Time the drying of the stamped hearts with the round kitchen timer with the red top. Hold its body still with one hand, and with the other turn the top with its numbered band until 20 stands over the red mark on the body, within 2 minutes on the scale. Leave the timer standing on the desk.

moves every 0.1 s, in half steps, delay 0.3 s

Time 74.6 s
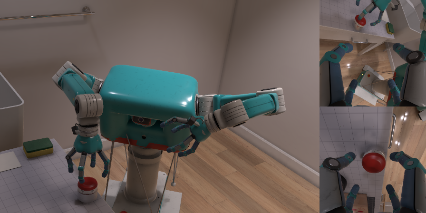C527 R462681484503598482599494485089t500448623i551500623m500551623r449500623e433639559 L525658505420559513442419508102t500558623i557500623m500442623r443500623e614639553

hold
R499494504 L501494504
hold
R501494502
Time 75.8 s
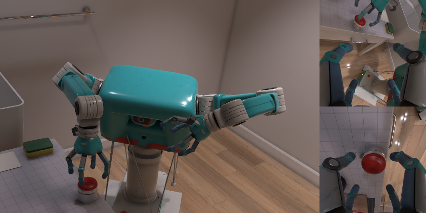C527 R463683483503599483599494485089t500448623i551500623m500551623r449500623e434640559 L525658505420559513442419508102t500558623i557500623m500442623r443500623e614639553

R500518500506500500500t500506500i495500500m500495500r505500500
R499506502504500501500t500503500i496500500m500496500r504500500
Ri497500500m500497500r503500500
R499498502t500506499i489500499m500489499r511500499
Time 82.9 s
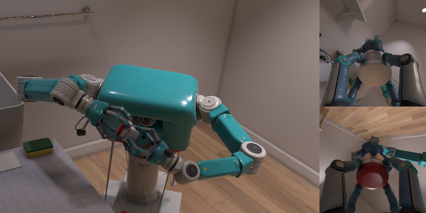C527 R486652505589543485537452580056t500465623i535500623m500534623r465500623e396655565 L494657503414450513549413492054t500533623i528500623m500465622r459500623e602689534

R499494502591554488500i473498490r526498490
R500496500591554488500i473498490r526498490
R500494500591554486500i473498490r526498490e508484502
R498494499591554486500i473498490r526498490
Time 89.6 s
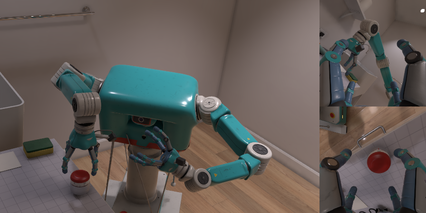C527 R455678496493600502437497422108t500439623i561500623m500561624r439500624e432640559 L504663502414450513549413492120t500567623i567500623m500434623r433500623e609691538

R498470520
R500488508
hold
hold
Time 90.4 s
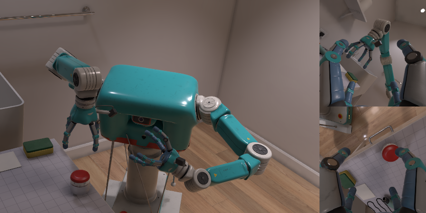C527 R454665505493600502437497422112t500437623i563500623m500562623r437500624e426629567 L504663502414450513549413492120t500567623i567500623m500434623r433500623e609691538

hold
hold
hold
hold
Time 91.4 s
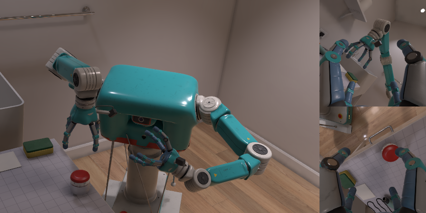C527 R454666505493600503437497422112t500437623i563500623m500562623r437500624e426629567 L504663502414450513549413492120t500567623i567500623m500434623r433500623e609691538

done
